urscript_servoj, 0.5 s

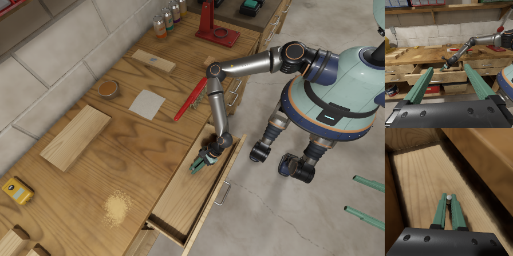R joints 69 61 -95 97 -153 61 93, 552 -407 769, 61 -35 -71, -51 -86 -1, 11. L joints 56 35 -28 92 122 -74 135, 467 65 1103, -4 -99 -16, -100 3 4, 80. Torso joints 276. Camera 740 -240 1664, -38 -28 -88, -50 86 -6
servoj([1.1976, 1.0612, -1.6578, 1.7003, -2.6762, 1.0630, 1.6234]) # right
rq_move(221) # right
servoj([0.9758, 0.6092, -0.4840, 1.6068, 2.1225, -1.2957, 2.3572]) # left
rq_move(0) # left
set_torso([0.276])

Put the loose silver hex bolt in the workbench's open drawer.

servoj([1.1977, 1.0616, -1.6566, 1.7002, -2.6757, 1.0639, 1.6219]) # right
rq_move(147) # right
